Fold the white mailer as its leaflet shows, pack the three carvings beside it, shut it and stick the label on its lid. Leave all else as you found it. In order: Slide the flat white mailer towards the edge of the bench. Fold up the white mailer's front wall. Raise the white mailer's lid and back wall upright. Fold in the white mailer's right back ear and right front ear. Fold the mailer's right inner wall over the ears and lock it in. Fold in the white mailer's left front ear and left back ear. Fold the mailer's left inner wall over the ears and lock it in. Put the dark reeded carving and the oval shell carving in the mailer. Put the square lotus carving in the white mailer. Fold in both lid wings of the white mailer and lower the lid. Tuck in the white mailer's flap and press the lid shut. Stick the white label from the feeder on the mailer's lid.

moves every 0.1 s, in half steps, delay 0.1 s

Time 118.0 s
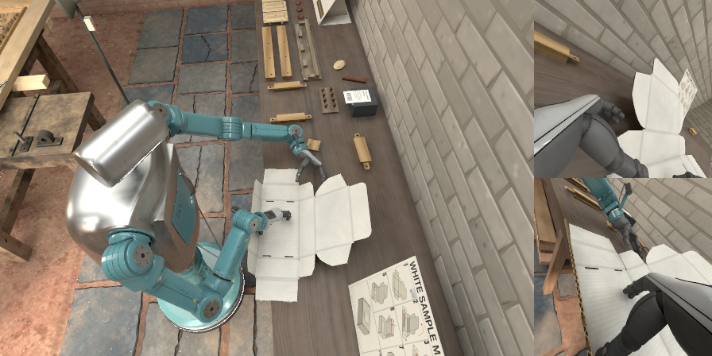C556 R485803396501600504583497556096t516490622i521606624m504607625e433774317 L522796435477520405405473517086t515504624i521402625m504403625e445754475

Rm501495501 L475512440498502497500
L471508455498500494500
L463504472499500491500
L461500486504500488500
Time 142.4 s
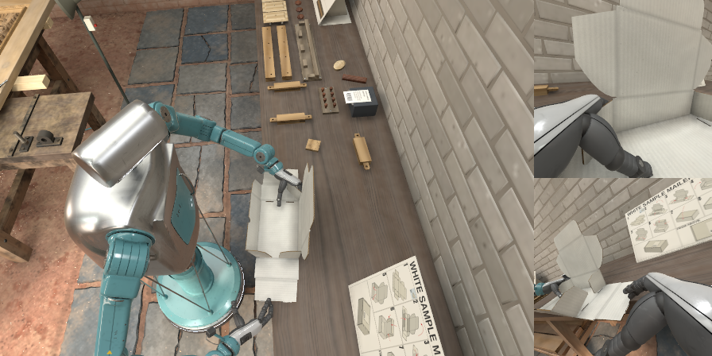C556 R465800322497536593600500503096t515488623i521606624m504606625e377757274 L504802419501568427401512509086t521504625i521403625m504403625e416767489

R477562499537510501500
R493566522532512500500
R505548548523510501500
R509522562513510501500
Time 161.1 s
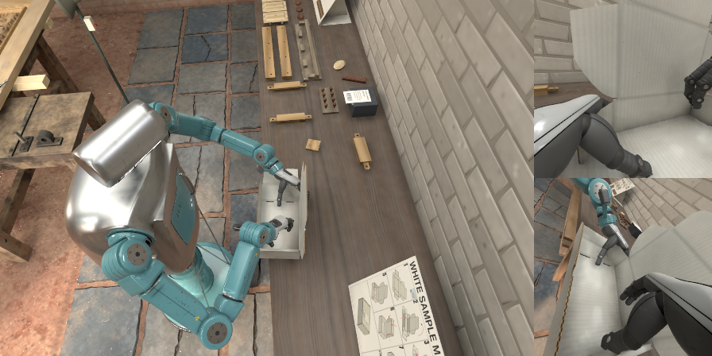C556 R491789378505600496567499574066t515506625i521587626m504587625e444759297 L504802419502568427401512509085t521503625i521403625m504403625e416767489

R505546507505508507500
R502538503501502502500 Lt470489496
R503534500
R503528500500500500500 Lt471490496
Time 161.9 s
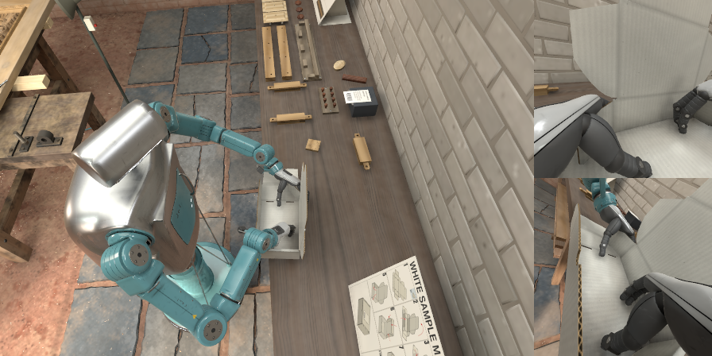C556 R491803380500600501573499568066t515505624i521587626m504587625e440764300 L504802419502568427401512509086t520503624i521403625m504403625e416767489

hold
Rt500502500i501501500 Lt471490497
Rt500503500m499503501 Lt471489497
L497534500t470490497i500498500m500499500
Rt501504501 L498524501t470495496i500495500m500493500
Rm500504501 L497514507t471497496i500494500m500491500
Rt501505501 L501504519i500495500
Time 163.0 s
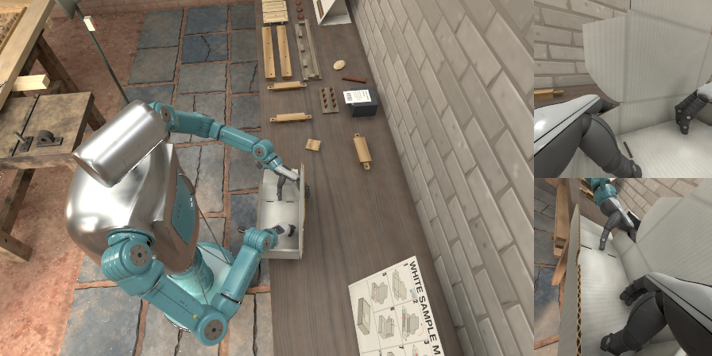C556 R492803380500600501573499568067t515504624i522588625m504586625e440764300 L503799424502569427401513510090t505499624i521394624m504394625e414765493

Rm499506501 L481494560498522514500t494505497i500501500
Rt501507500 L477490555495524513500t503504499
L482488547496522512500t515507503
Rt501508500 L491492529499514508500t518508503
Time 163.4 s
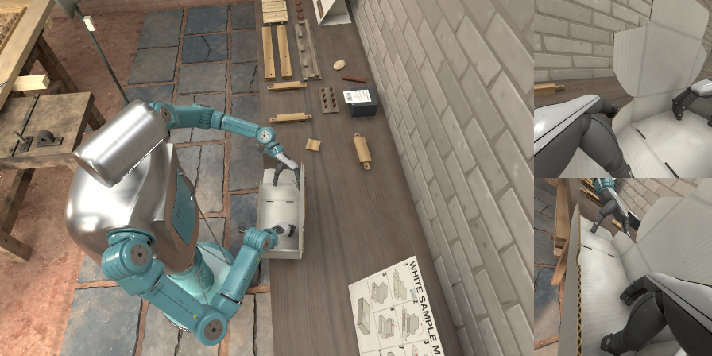C556 R492803380500600501573499568067t515504624i521588625m504586625e440764300 L499798436485567427403504524095t496504620i521395624m504394625e415759499

Ri500499500m500507502 Lt514506502
Rt501508501 Lt508503500
Rt501509501
Rm499507501 L503504500
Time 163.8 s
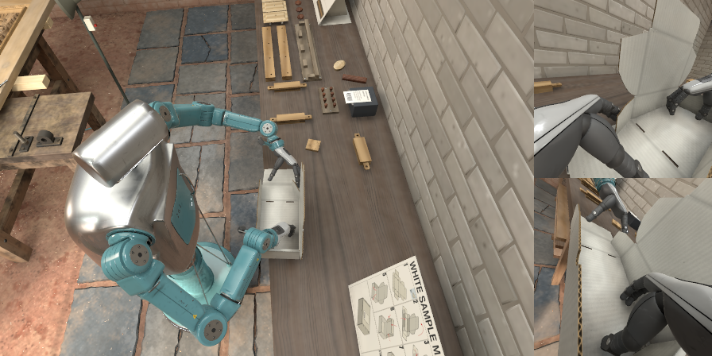C556 R492803380501600501573499568067t515505624i521587625m504586625e440764300 L497796440478566428404501530096t514512623i521395624m504394625e416758500

Rm499508501
Rt501509500 Lt500501500i500498500
Lt500507498i500491497m500495498
Lt499515493i500483491m500487493
Rt501509500 Lt500520487i500480485m500482488
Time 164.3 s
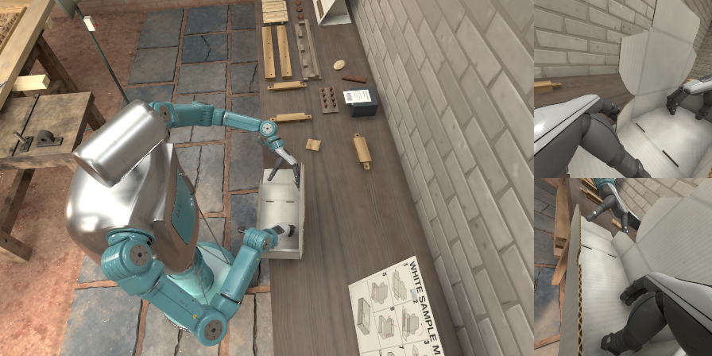C556 R491803380500600501573499568066t515505624i521587625m504587625e440764300 L497796440478566428404501530096t515514623i521392623m504393625e416758500

Rm499508501 Lt503518486i500485488m500482486
Rt501510500 Li500491491
Lt501505495m500493494
Rt502510500 Lt497502498i500498498
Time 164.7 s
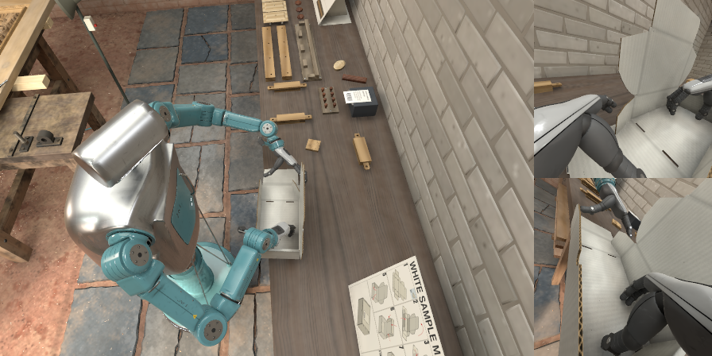C556 R491803380500600501573499568066t515505624i521587625m504587625e440764300 L497796440478566428404501530096t517535609i521372609m504373611e416758500

Rm500508501 Lt498501499
Rm500509501 L501502504498494501500t498495504i500506505m501506505
Ri501501500 L495504513495484503500t500489509i500512510m501512510
L489506520495476503500t500488509i500512510m500512510
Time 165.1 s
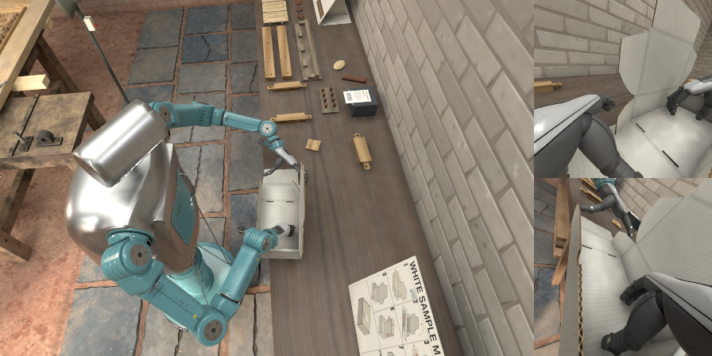C556 R491803380500600501573499568066t515506624i521587625m504587625e440764300 L497796440479566427404501528096t515536607i521371608m504371609e415758500

Rt501510500 L484508523498476501500t500490507i500513509m500512509
L479506519500480500500t500493504i500514509m500513508
L475506517500482500500i500514507m500513506
Rt501511501m499507502 L477506516500482500500t500496502i500513505m500513504
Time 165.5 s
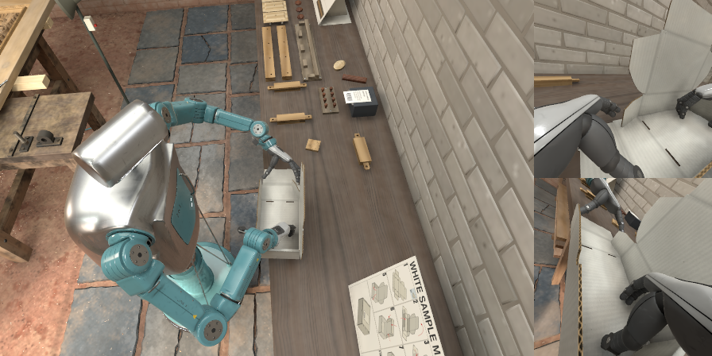C556 R491803380500600501573499568067t515506624i522587625m504588625e440764300 L493797444491564424401500512096t515523617i521387621m504386622e406756505

L478508513500482503500t500495502i500511502m500512501
Ri499500500 L480506509500480503500t500493504m500506500
Rt501511500 L481506508500480500500t500492504m500505500
R502522499t501506500i500498500m500501500 L483504504500482500500t500490504i500501500
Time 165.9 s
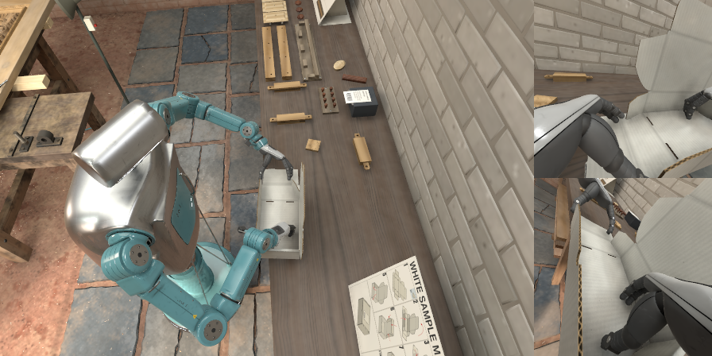C556 R491803380500600501573499568067t515506625i522588625m504588625e440764300 L489798447501564423400500498096t515517621i521403625m504401625e399752509

Rt501509500i500494500m500497500 L487502502500484500500t500490502m500501500
Rt501515499i500490500m500495499 L489500498500486500500t500491502i500507501m500503500e479496505
L489498498498488501500t500497500i500500501m500501500
Rt500513500i500496500m500497500 L490498497498488501500t500494501i500503500m500502500
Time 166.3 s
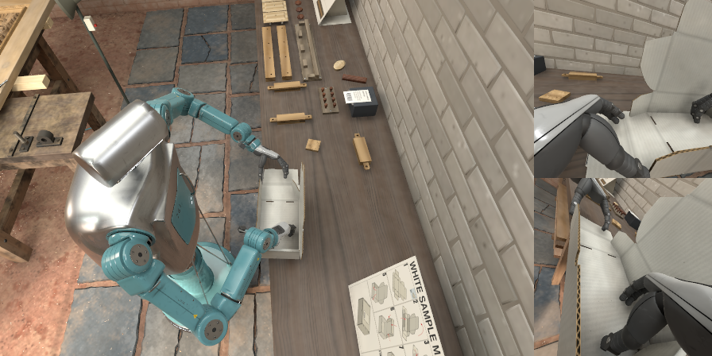C556 R492803380500600501573500568064t515505625i521584625m504586625e440764300 L485798447511564424401500486086t515505625i521405625m504403625e393750511

Rt500508500i500498500m500501500 L492500496500486500500t500499500i500497499m500499500
Rt500503500i499500500 L492500496500486500500
Rt500502500i500501500m500502500 L491500494500488500500
Rt501500500i500502500m500502500 L493500493500490500500
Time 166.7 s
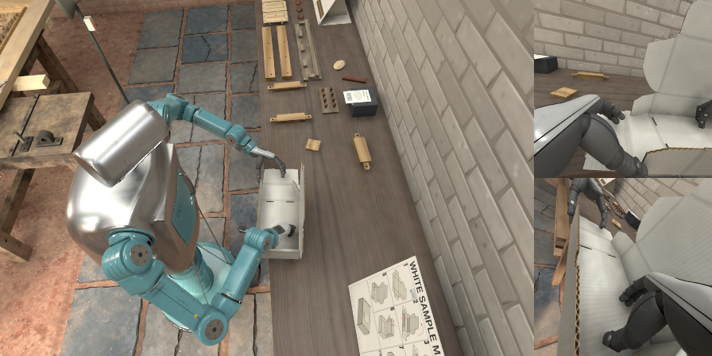C556 R492803381500600501573500568058t515510624i521583625m504584625e440764300 L483798447518564425403500477083t515502625i521405625m504404625e387755508

L493500493500490500500
Rt500499500i500503500 L494500495500490500500
L494502495500490500500
L495502496500490500500
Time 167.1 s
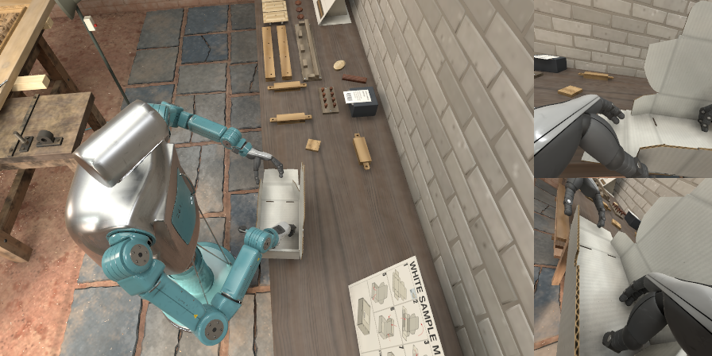C556 R492803381500600501573500568060t515510624i521583625m504586625e440764300 L482797446523564427405500470084t515503625i521404625m504404625e381760502

Rt500498500 L498502497500490500500
L505502497501494502500
Ri500504500m500501500 L515500497
L525500497
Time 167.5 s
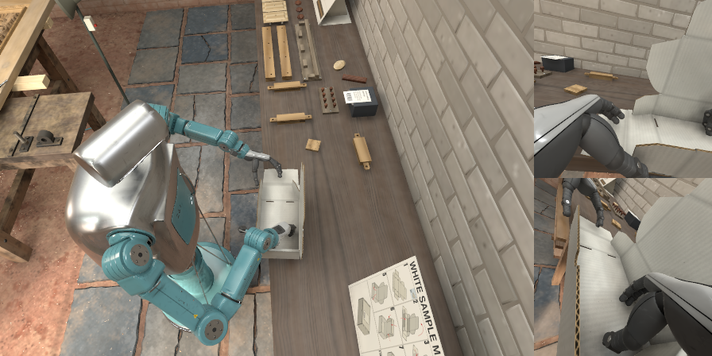C556 R492803381500600501573499568060t515509624i521583625m504586625e440764300 L481797445528564428407500464084t515503625i521404625m504404625e377765497

L530502498
Rm500501501 L534500496e530506498
L534502493500498500500e533508494
L535502490e531514488
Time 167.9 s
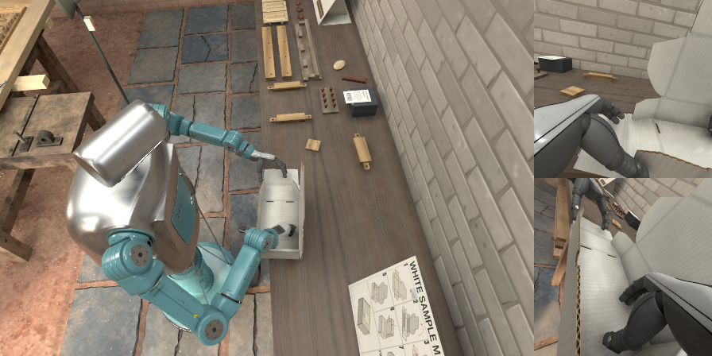C556 R492803381500600501573499568060t515509624i521583625m504586625e440764300 L487797444528564428407500464085t515504625i521404625m504404625e383766496

L534502486t500498500e530516484
L531500481e528516480
L527500479t500497500e525516480
L522500479500506500500t501497500e528508490
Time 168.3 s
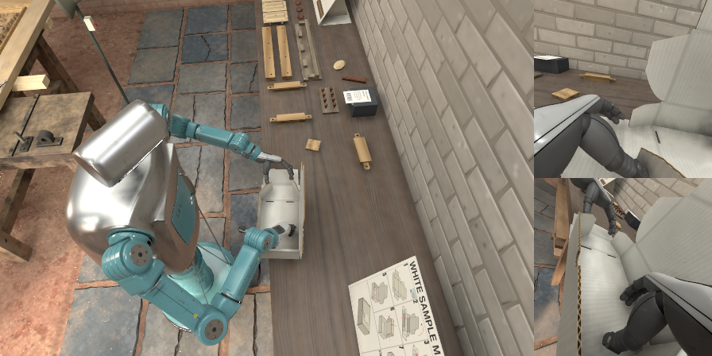C556 R492803381500600501573499568062t515509624i521586625m504586625e440764300 L493797441528564429407500463086t515504624i521404625m504404625e389769493

L518502480500514500500t501497500e535490512
L511500480500524500500t501497500e540472533
L501498480500532500500
L495498482500538500500
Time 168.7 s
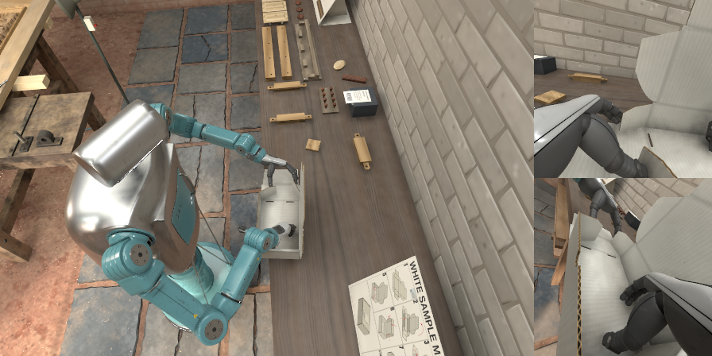C556 R492803381500600501573499568062t515509624i521586625m504586625e440764300 L496797437521564426404500472083t515502624i521404625m504404625e396767495

L491500484500538500500
L491502487498538501500t501501500
L492502481498538501500
L494500477500534500500t502502501
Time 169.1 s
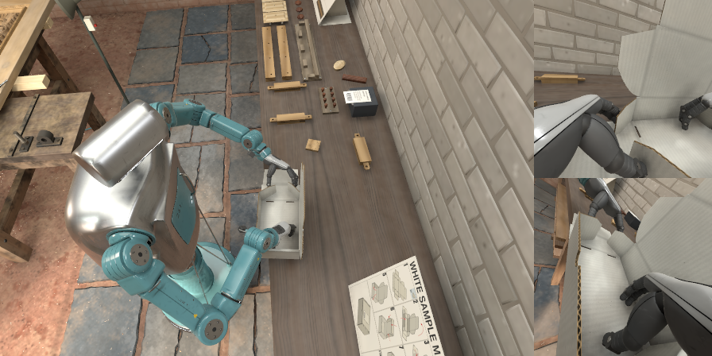C556 R492803381500600501573499568062t515509624i521586625m504586625e440764300 L494797433501564423400500499082t515501624i521403625m504404625e406757504

L495498472500530500500i501501501
L500498468500524500500
L504500463498516501500
L505500462500508500500
